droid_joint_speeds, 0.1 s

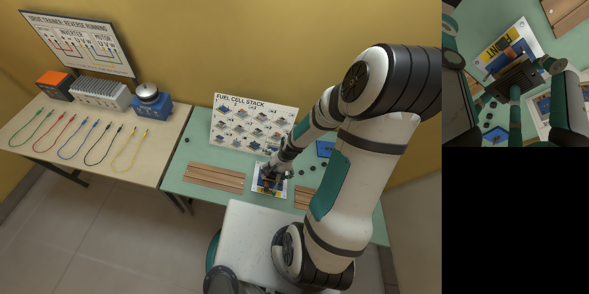R joints -6 29 136 0 15 6, 409 34 103, 0 0 -100, 100 0 0, 144, tips 0 -119 127, 56 -16 147, 68 94 130, 2 -4 136, -55 -16 147. Torso joints 838. Base. Camera 8 204 909, 50 13 -86, 25 -97 0

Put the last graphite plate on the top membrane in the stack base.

[-0.04, -0.02, 0.28, -0.16, -0.69, 0.21, 0.09, 0.000, 0.000, 0.000, 0.000, 0.000, 0.000, 0.000, 0.000, 0.000, 0.000, 0.000, 0.000, 0.000, 0.000, 0.000, 0.000, 0.000, 0.000, 0.00]
